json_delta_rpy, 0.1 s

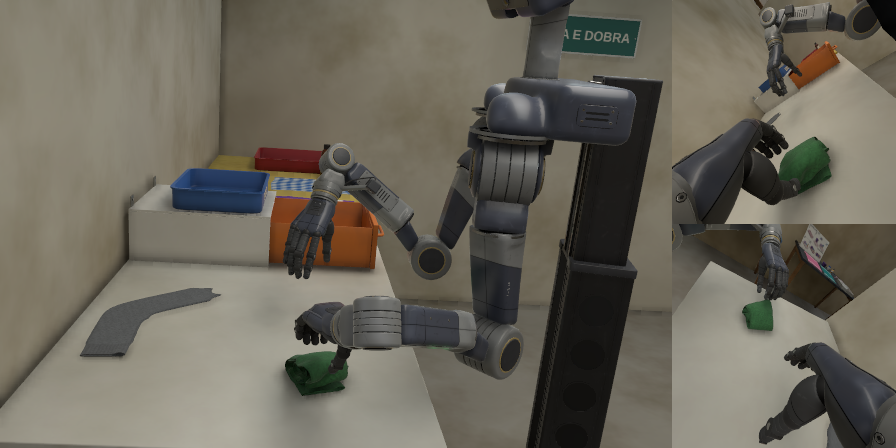R 430 -17 933, 0 0 -100, 19 98 0, 96, tips 15 -12 123, 21 105 124, 4 106 126, -13 107 122, -28 104 102. L 334 268 883, 24 -34 -91, -53 74 -42, 46, tips 15 -16 124, 21 -78 125, 4 -77 125, -12 -78 122, -28 -80 109. Base. Camera 147 1213 1374, 19 -95 -27, -97 -21 7

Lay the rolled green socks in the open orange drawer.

{"right": {"position": {"x": -2.8, "y": 23.6, "z": 0.3}, "rotation": {"roll": 0.2, "pitch": -0.1, "yaw": 3.5}}, "left": {"position": {"x": -3.0, "y": 9.1, "z": 10.0}, "rotation": {"roll": 3.6, "pitch": 3.3, "yaw": 1.2}}}
